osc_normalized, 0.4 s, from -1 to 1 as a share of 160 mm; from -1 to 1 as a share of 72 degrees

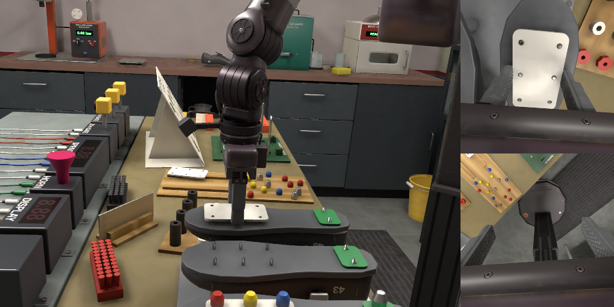R 376 24 590, 0 0 -100, 0 -100 0, 110. L 154 676 153, 0 0 -100, 64 -77 0, 60. Base. Camera -238 1269 487, 54 -78 -32, -81 -58 5

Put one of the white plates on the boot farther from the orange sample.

[0.000, -0.003, 0.000, 0.000, 0.000, 0.000, -1.00, -0.001, -0.006, -0.045, 0.000, 0.000, 0.000, 0.02, 0.000, 0.000, 0.000]
